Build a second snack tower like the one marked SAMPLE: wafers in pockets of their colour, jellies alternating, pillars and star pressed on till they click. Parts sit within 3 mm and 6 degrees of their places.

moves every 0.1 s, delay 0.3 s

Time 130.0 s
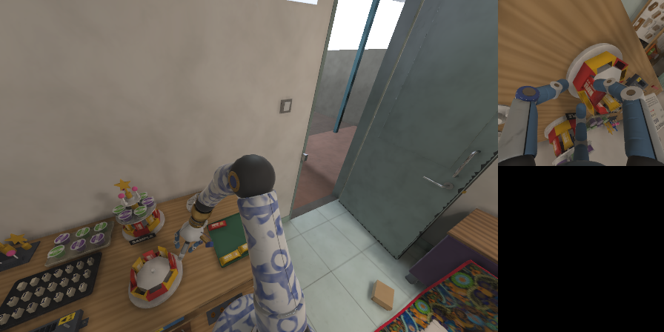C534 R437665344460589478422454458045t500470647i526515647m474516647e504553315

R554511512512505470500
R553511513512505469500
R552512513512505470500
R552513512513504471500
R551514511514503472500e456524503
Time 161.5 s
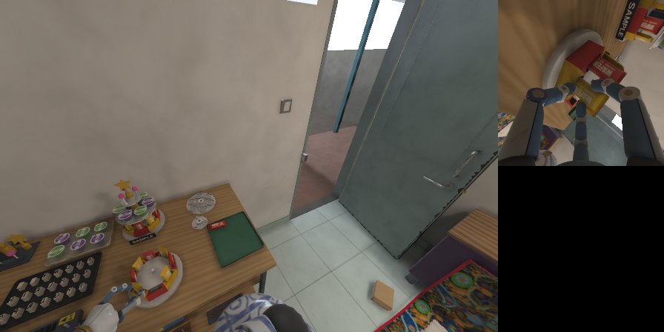C534 R401673307516559579523420555036t500477647i524513646m476514646e452583237

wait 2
R499498493
R498492489
R499475491
R501458498499499499500
R507451507497496493500
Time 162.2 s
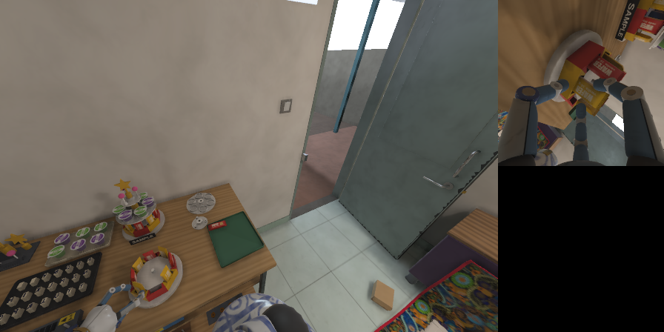C534 R401672305516559579523420555044t500470647i526515646m474515646e452583237

R512454517494492486500
R518469527491487480500
R523486535489483475500
R525499537487481473500
R525505537486480473500
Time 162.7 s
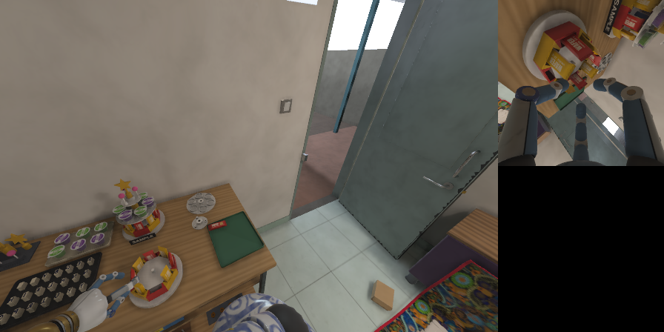C534 R404651310517562576507422562044t500470647i526515646m474515646e460569242

R526507538486479474500
R525508537486478475500
R525508537485477476500
R525508537484477476500
R525507537484477477500
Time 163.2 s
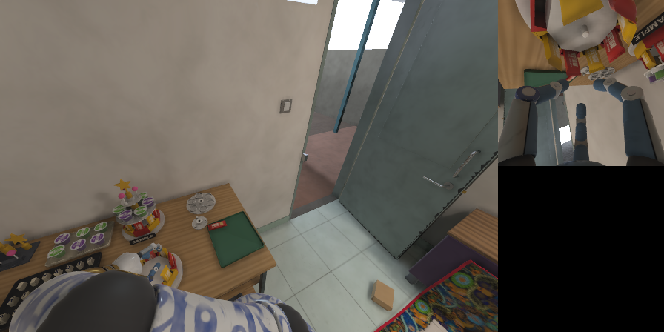C534 R417651330522571567448450569044t500470647i526515646m474515646e465558260

R526508538484476478500
R526508538484475479500
R525508537484475479500
R525508537483475480500
R525509537483475481500
